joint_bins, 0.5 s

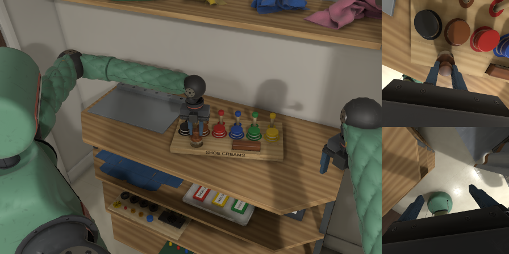R joints 71 48 -52 107 -97 115 -127, 753 -289 1079, 0 0 -100, 0 -100 0, 110. L joints 81 61 -88 115 83 -86 101, 693 317 890, 0 1 -100, 73 -68 0, 29. Torso joints 636. Camera 101 -636 1773, 41 68 -61, 84 -55 -5

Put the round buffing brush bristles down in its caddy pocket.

128 128 128 128 128 128 128 255 127 128 128 128 127 128 128 54 128
